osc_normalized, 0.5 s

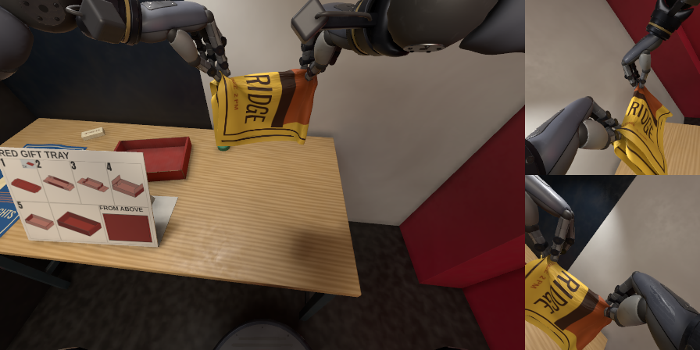R 522 -85 1283, 45 12 -88, 85 23 47, 0, tips 15 38 125, 21 52 126, 3 51 127, -13 47 122, -28 49 109. L 516 77 1283, 30 -36 -88, -58 67 -47, 0, tips 16 -40 125, 24 -53 127, 4 -52 126, -13 -47 122, -28 -49 109. Base. Head 0 49. Camera 128 -1 1441, 66 0 -75, 0 -100 0

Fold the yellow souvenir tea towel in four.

[0.002, 0.005, -0.002, 0.000, 0.000, 0.000, 1.00, 0.000, 0.000, 0.000, 0.000, 0.000, 0.000, 0.000, 0.000, 0.000, 0.000, 0.000, 0.000, 0.000, 0.000, 0.000, -0.001, 0.010, 0.003, 0.000, 0.000, 0.000, 1.00, 0.000, 0.000, 0.000, 0.000, 0.000, 0.000, 0.000, 0.000, 0.000, 0.000, 0.000, 0.000, 0.000, 0.000, 0.000, 0.000, 0.000, 0.277, 0.000, 0.000]
